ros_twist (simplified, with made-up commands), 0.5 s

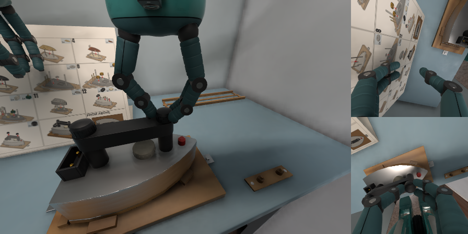R 346 -15 148, 0 0 -100, -14 -99 0, 16, tips 0 -18 145, 12 15 146, -12 16 146. L 476 242 192, 0 0 -100, -93 -36 -1, 40, tips 0 30 146, 12 -27 146, -12 -28 147. Base. Head -8 32. Camera 197 -12 226, 84 -12 -53, -14 -99 0

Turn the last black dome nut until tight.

right_twist: {linear: {x: 0.003, y: -0.003, z: 0.001}, angular: {x: -0.01, y: 0.01, z: -2.02}}
right_gripper: {position: 0.002}
right_thumb: {thumb_x: 0.000, thumb_y: 0.000, thumb_z: 0.000}
right_index: {index_x: 0.000, index_y: 0.000, index_z: 0.000}
right_middle: {middle_x: 0.000, middle_y: 0.000, middle_z: 0.000}
left_twist: {linear: {x: 0.000, y: 0.000, z: 0.000}, angular: {x: 0.00, y: 0.00, z: 0.00}}
left_gripper: {position: 0.041}
left_thumb: {thumb_x: 0.000, thumb_y: 0.000, thumb_z: 0.000}
left_index: {index_x: 0.000, index_y: 0.000, index_z: 0.000}
left_middle: {middle_x: 0.000, middle_y: 0.000, middle_z: 0.000}
cmd_vel: {linear: {x: 0.000, y: 0.000}, angular: {z: 0.000}}
head: {pan: 0.00, tilt: 0.00}
